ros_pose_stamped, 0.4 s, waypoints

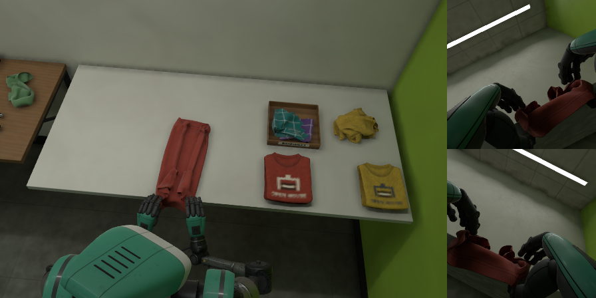R 521 -38 799, 96 27 -9, 9 2 100, 49, tips 15 16 124, 21 79 125, 4 80 125, -12 77 121, -28 103 103. L 516 86 792, 96 -27 -5, -4 2 -100, 48, tips 15 -15 124, 21 -76 125, 4 -80 125, -12 -84 122, -27 -79 109. Base. Camera -201 -216 2262, 57 4 -82, 10 -100 2
right_pose: {position: {x: 0.5215, y: -0.0376, z: 0.7986}, orientation: {x: 0.449, y: 0.588, z: 0.537, w: 0.406}}
right_gripper: {position: 0.0490}
right_thumb: {thumb_x: 0.0152, thumb_y: 0.0156, thumb_z: 0.1243}
right_index: {index_x: 0.0207, index_y: 0.0789, index_z: 0.1254}
right_middle: {middle_x: 0.0041, middle_y: 0.0802, middle_z: 0.1252}
right_ring: {ring_x: -0.0122, ring_y: 0.0769, ring_z: 0.1212}
right_little: {little_x: -0.0279, little_y: 0.1031, little_z: 0.1030}
left_pose: {position: {x: 0.5163, y: 0.0856, z: 0.7921}, orientation: {x: -0.436, y: 0.576, z: -0.549, w: 0.419}}
left_gripper: {position: 0.0484}
left_thumb: {thumb_x: 0.0150, thumb_y: -0.0147, thumb_z: 0.1244}
left_index: {index_x: 0.0208, index_y: -0.0756, index_z: 0.1254}
left_middle: {middle_x: 0.0041, middle_y: -0.0805, middle_z: 0.1252}
left_ring: {ring_x: -0.0120, ring_y: -0.0841, ring_z: 0.1218}
left_little: {little_x: -0.0274, little_y: -0.0789, little_z: 0.1094}
base: {forward: 0.0000, left: 0.0000, turn_left: 0.000}

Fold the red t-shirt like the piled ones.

right_pose: {position: {x: 0.5212, y: -0.0375, z: 0.8005}, orientation: {x: 0.449, y: 0.588, z: 0.537, w: 0.406}}
right_gripper: {position: 0.0370}
right_thumb: {thumb_x: 0.0152, thumb_y: 0.0203, thumb_z: 0.1243}
right_index: {index_x: 0.0207, index_y: 0.0708, index_z: 0.1254}
right_middle: {middle_x: 0.0041, middle_y: 0.0720, middle_z: 0.1252}
right_ring: {ring_x: -0.0122, ring_y: 0.0702, ring_z: 0.1212}
right_little: {little_x: -0.0278, little_y: 0.1033, little_z: 0.1029}
left_pose: {position: {x: 0.5164, y: 0.0855, z: 0.7948}, orientation: {x: -0.441, y: 0.581, z: -0.544, w: 0.414}}
left_gripper: {position: 0.0348}
left_thumb: {thumb_x: 0.0150, thumb_y: -0.0210, thumb_z: 0.1244}
left_index: {index_x: 0.0208, index_y: -0.0674, index_z: 0.1254}
left_middle: {middle_x: 0.0041, middle_y: -0.0723, middle_z: 0.1252}
left_ring: {ring_x: -0.0120, ring_y: -0.0760, ring_z: 0.1218}
left_little: {little_x: -0.0274, little_y: -0.0723, little_z: 0.1094}
